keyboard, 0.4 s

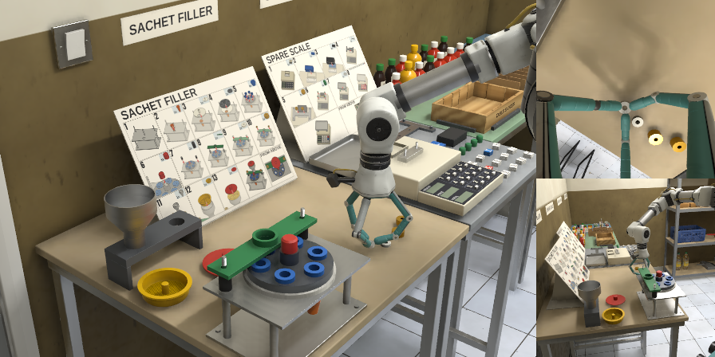R 205 779 1230, 1 100 0, 48 0 88, 15, tips 0 -14 166, 12 7 167, -12 7 167. Base. Camera 776, 0 44 90, 100 1 0

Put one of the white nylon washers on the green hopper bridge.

> a20 r62 s19 x15
